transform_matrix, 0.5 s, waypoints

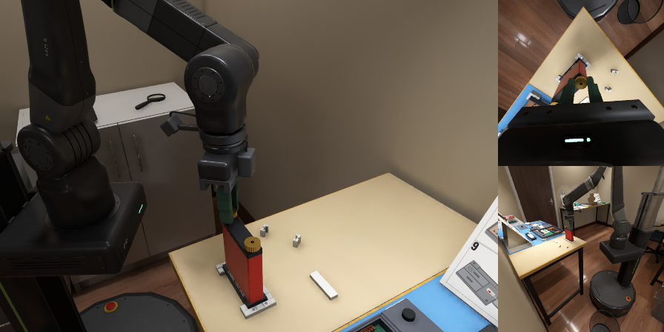R 425 -203 141, 0 0 -100, 24 97 0, 24. Base. Camera 472 -680 504, -2 86 -51, 100 0 -4
matrix: -0.970 0.244 -0.003 0.425 0.244 0.970 -0.002 -0.203 0.003 -0.002 -1.000 0.141; gripper: 0.024
base: 0.000 0.000 0.000

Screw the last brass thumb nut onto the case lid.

matrix: -0.108 0.994 -0.003 0.425 0.994 0.108 -0.002 -0.203 -0.001 -0.003 -1.000 0.139; gripper: 0.000
